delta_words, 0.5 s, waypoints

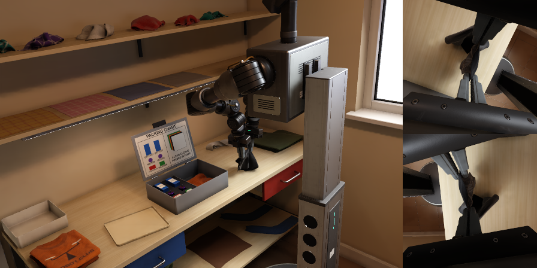R 202 844 1884, -14 97 -18, -80 0 59, 2. L 152 844 1816, 11 98 16, 81 0 -59, 6. Base. Camera 1746, -3 36 93, 100 7 0

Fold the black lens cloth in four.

R left 18 up 51 near 29 cw 4 open 3 L left 24 up 51 near 25 cw 5 close 6 B500500500
